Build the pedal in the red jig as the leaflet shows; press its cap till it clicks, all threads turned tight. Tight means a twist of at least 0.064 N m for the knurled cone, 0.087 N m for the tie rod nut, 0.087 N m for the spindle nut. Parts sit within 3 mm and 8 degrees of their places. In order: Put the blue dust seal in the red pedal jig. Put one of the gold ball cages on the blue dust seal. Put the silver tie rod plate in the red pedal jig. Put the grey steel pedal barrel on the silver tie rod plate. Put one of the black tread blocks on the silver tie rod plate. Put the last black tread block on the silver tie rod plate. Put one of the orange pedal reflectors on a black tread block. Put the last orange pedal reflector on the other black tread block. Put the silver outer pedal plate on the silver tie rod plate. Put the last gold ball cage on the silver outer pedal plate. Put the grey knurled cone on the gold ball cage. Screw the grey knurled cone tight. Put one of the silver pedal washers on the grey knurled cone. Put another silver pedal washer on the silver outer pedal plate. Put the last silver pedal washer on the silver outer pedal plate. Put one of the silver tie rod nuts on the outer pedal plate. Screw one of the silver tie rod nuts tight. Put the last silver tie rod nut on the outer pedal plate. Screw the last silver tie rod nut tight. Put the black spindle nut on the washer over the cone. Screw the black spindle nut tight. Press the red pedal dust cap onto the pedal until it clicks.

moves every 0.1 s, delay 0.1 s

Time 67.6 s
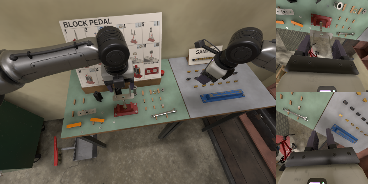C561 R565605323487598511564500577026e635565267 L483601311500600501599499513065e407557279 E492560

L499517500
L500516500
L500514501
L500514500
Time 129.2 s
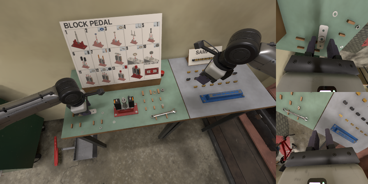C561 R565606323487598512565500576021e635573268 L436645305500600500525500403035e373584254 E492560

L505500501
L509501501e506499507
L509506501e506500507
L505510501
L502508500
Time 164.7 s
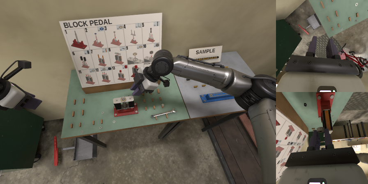C561 R493619315446582482532501405017e595588296 L402606298509598515584500446031e355570222 E492560

R466478479500495500500
R478493486500497500500
R491508494
R499511499
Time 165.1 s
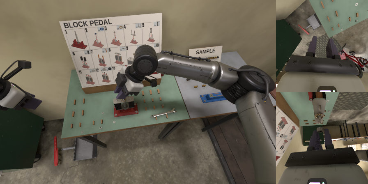C561 R479611306447582478539500408017e583585301 L402606298509598515584500446031e355570222 E492560

hold
hold
hold
hold
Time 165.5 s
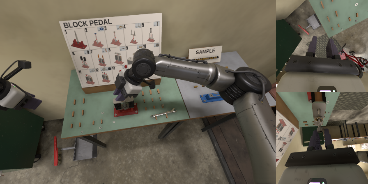C561 R479613306447582478539500408017e583586300 L402606298509598515584500446031e355570222 E492560

hold
hold
R500503500500494500500
R500506500500488500500
R500507499500487500500
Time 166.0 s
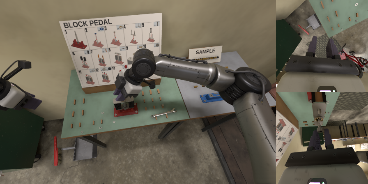C561 R479614306448582476541500409017e582587301 L402606298509598515584500446031e355570222 E492560

R501507499500490500500
R500508499500494500500
R500508500e499501500
R500505500
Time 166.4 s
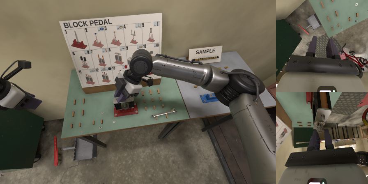C561 R479617306452582469554500416017e580589301 L402606298509598515584500446031e355570222 E492560

hold
R500501501501500500500
hold
hold
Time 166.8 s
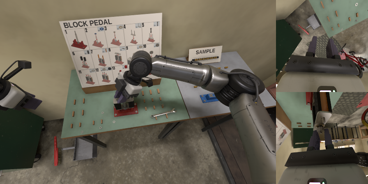C561 R479618306452582469555500416017e580589301 L402606298509598515584500446031e355570222 E492560

R500501501500500500507
hold
hold
hold
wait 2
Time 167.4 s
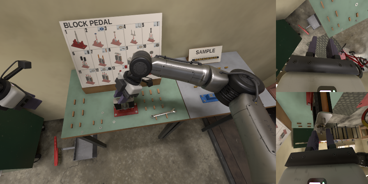C561 R479618306452582469555500416024e580589301 L402606298509598515584500446031e355570222 E492560

R503496501500499500500
R507488505500498500500
R509485506501487499500
R506489504503469498500
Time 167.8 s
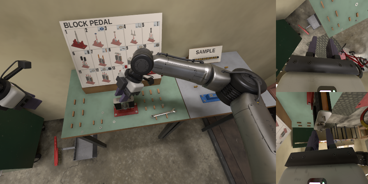C561 R481615307453582467557500418024e581588301 L402606298509598515584500446031e355570222 E492560

R502495502504455497500
R499499501505450497500
R499501500505449497500
R500501499506449498500e462481503
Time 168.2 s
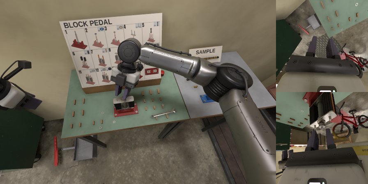C561 R482613308483586452595501467024e569584303 L402606298509598515584500446031e355570222 E492560

R500501499506449499500e467468502
R500501500506449501500e470457501 Le501500500
R500501500505450502500e473460499
R501500501505450502500e478468497
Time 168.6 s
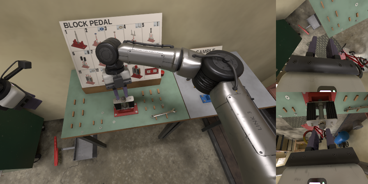C561 R482614308517590460592501539024e554573304 L402606298509598515584500446031e355570222 E492560

R501501500505450503500e483470496
R500502500504450504500e489476496
R500499500503450505500
R500501501502449505500e502491499
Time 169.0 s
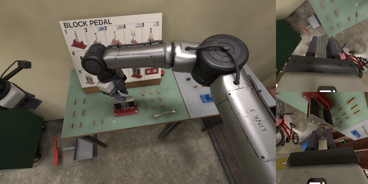C561 R482614308533593484543500590024e547560303 L402606298509598515584500446031e355570222 E492560

R501501500501450506500
R501500500499450506500
R500501500498450505500
R500501500498450505500e515498501
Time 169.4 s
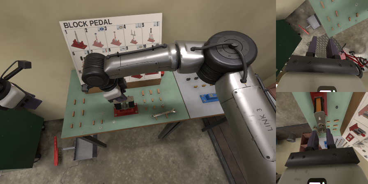C561 R483615308527596508472500596024e550558303 L402606298509598515584500446031e355570222 E492560

R500501500497450504500 Le500497499
R500500500496450504500
R500501500495450503500e522513503
R501501500495450502500
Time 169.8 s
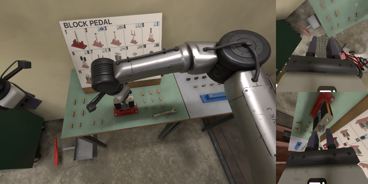C561 R482615308511598518415500553024e557558303 L402606298509598515584500446031e355570222 E492560

R500501500495449501500
R500501501495449501500
R500501500494450500500
R500501500494450498500
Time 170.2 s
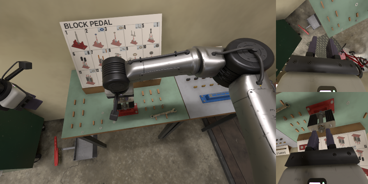C561 R483616308498599514401500483024e564564304 L402607298509598515584500446031e355570222 E492560

R500501500495450497500e502503500
R500501500496450497500
R501501500497450496500
R500503500497450495500
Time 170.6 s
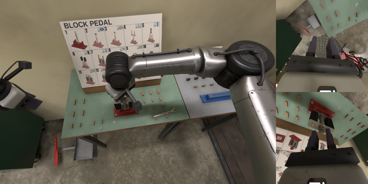C561 R483616308496600504437500422024e566565304 L402607298509598515584500446031e355570222 E492560

R500508500498460496500e494502500
R500514500499478498500
R501514501500492499500
R500507500
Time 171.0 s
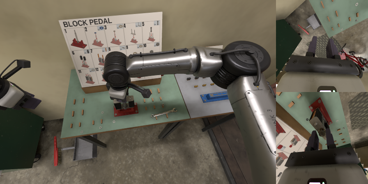C561 R483619308500600500479500402024e564566304 L402605297509598515584500446031e355569222 E492560

hold
hold
hold
R500501500500500500490
R499501501500504500500
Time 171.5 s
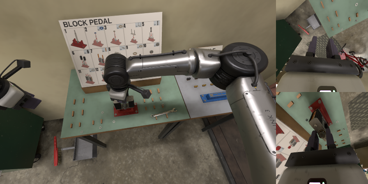C561 R483620308500600500480500402024e564567304 L402605298509598515584500446031e355569222 E492560

R499501501500525500500
R500501500500548500500
R500500501500560500500
R500500500500561500500e500497500
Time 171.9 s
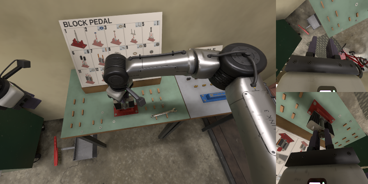C561 R483620308500600500439500421017e564567304 L402605298509598515584500446031e355569222 E492560

R500501500500562500500
R500501500500562500500
R499501499500562500500e499498500
R499501499500562500500
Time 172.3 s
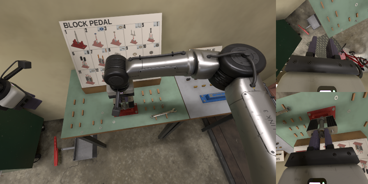C561 R483621308500600500400500498017e564568304 L402606298509598515584500446031e355570222 E492560

R499501499500562500500
R498501499500562501500e498498500
R498500500500561501500
R497500500500561501500
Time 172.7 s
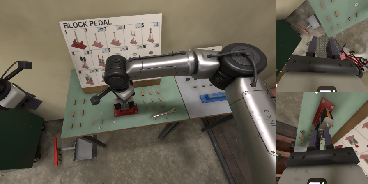C561 R483622308500600500436500577017e564567304 L402607298509598515584500446031e354570222 E492560

R497500500500562501500e498499500
R497500500500562501500
R497501501500562501500e498497500
R497500501500562501500
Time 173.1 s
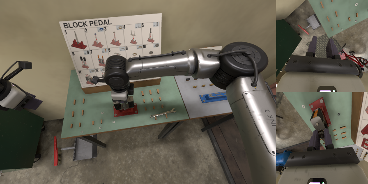C561 R483622308500600500519500598017e564566304 L402607297509598515584500446031e354570222 E492560

R497500502501562501500
R497500502501562501500e497498500
R497501502500562501500
R498501502500562501500e500495499
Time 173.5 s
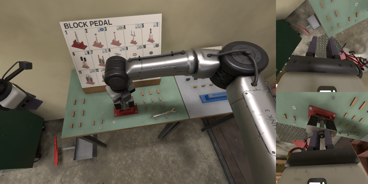C561 R483622308500600500588500547017e564566304 L402607297509598515584500446031e354570222 E492560

R498501502501562500500
R498501502501562500500
R499501503501561501500
R499501502500561501500e500496500
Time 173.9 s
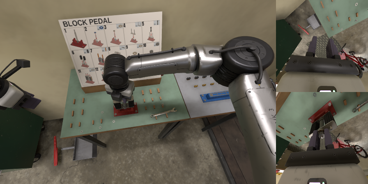C561 R483620308500600500592500461017e563562304 L402605297509598515584500446031e355569222 E492560

R499501502500562500500
R499501502500558500510
R500500502501537500507
R500500502501515500500
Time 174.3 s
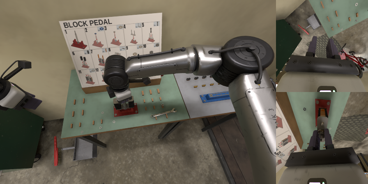C561 R483621308500600500533500406017e563562304 L402606298509598515584500446031e355569222 E492560

hold
hold
hold
R500500499500496500500
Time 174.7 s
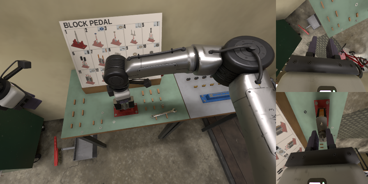C561 R483621309500600500527500404024e563562304 L402606298509598515584500446031e355569222 E492560

R500500499500476500500
R500499500500455500500e500500500
R500499500500444500500
R500500500500441500500
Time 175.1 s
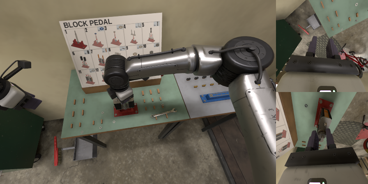C561 R483621308500600500565500424024e563562304 L402606298509598515584500446031e355569222 E492560

R500501500500441500500e501502500
R500501500500441500500
R500500500500441500500
R500500500500442500500
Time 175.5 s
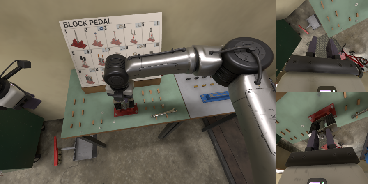C561 R483621308500600500600500499024e563563304 L402606298509598515584500446031e355569222 E492560

R500500500500442500500e500500500
R500500500500441500500
R500499500501441500500
R500501500501442500500
